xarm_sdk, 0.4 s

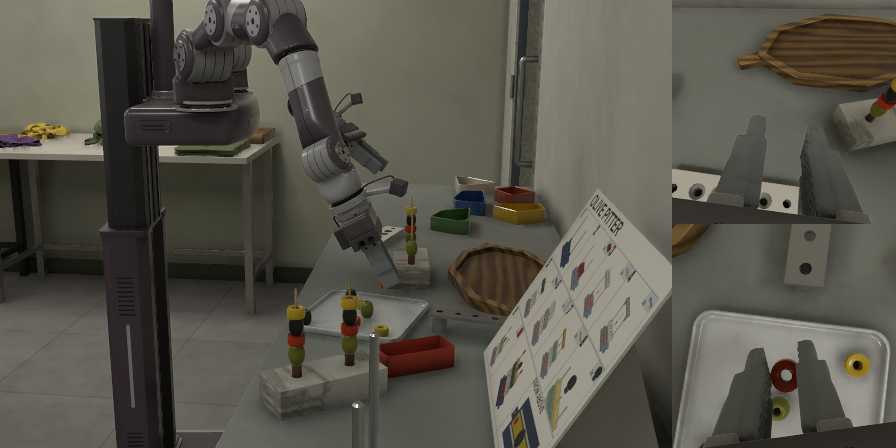R 417 -597 943, 47 -5 -88, -10 -100 0, 22. L 428 -104 1050, 74 -35 -57, -44 -90 -1, 28. Base. Camera 310 -1877 1347, 1 97 -24, 100 -1 0
right.set_servo_cartesian([417.0, -596.5, 943.1, 179.7, -28.3, -5.4])
right.set_gripper_position(200)
left.set_servo_cartesian([428.0, -104.2, 1049.7, -179.2, -55.1, -26.5])
left.set_gripper_position(250)
base.move(0.0, 0.0, 0.0)

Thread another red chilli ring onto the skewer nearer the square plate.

right.set_servo_cartesian([423.9, -520.9, 1008.7, 180.1, -28.3, 5.7])
right.set_gripper_position(191)
left.set_servo_cartesian([427.9, -103.9, 1049.8, -179.3, -55.1, -26.5])
base.move(0.1, 0.1, 0.0)
